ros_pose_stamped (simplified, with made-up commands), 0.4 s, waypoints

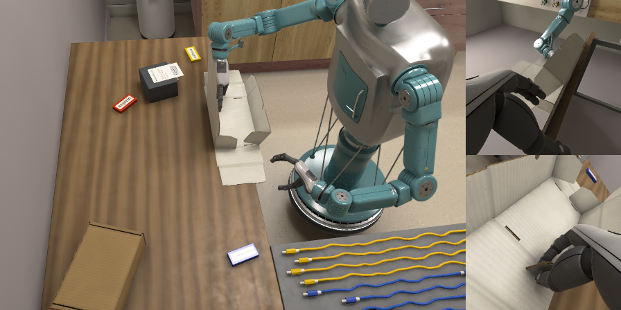R 562 -209 800, 7 -16 -98, 20 97 -15, 34, tips 12 46 121, 18 57 121, 6 134 119. L 488 196 779, 64 -52 -56, -1 72 -69, 81, tips 15 1 125, 22 -95 125, 4 -95 125. Base. Camera 976 913 1940, -25 -57 -79, -94 33 6
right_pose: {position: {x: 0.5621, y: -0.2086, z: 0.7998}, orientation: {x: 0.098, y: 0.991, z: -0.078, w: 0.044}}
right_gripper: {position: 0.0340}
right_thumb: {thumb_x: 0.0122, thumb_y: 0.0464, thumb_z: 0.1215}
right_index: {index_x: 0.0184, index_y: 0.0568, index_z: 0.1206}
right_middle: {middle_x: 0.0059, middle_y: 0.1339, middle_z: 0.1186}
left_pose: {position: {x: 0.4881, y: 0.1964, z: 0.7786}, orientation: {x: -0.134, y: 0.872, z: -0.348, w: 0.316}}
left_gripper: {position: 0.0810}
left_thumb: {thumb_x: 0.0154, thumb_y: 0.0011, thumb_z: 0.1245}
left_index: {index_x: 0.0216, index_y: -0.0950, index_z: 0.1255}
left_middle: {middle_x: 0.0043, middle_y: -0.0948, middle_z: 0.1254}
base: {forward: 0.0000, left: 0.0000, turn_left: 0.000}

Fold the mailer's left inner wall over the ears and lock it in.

right_pose: {position: {x: 0.5597, y: -0.2115, z: 0.7837}, orientation: {x: 0.098, y: 0.986, z: -0.135, w: 0.028}}
right_gripper: {position: 0.0200}
right_thumb: {thumb_x: 0.0214, thumb_y: 0.0678, thumb_z: 0.1106}
right_index: {index_x: 0.0199, index_y: 0.0391, index_z: 0.1116}
right_middle: {middle_x: 0.0067, middle_y: 0.1292, middle_z: 0.1215}
left_pose: {position: {x: 0.5122, y: 0.2253, z: 0.7330}, orientation: {x: -0.156, y: 0.836, z: -0.342, w: 0.401}}
left_gripper: {position: 0.0811}
left_thumb: {thumb_x: 0.0155, thumb_y: 0.0012, thumb_z: 0.1245}
left_index: {index_x: 0.0215, index_y: -0.0952, index_z: 0.1254}
left_middle: {middle_x: 0.0043, middle_y: -0.0953, middle_z: 0.1254}
base: {forward: -0.0001, left: 0.0001, turn_left: 0.000}
